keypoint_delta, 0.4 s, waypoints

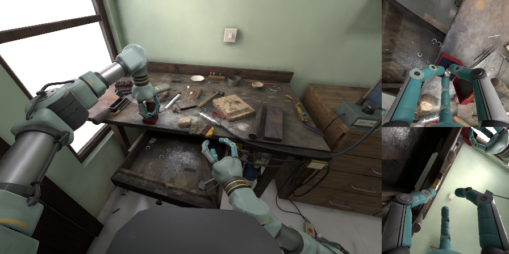R 83 410 362, -23 7 97, 1 -100 8, 44, tips 0 -30 146, 26 15 146, -26 15 146. L -188 409 548, 0 100 1, -71 -1 70, 15, tips 0 17 146, 9 -5 144, -17 -9 146. Base. Head 3 41. Camera 453, 0 66 75, 100 0 0

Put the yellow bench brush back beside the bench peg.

R500500500500495500500504500t500500500i500500500m500500500 L500509500510500490489499511t500496498i500500500m506505497 B500500500
